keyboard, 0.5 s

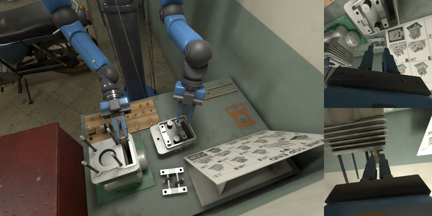R -128 506 220, 28 31 -91, 95 5 31, 13. L 81 508 291, -10 91 -41, 97 0 -24, 26. Base. Camera 714, 0 84 54, 100 -1 0

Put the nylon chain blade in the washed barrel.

R> d2 s1 x13
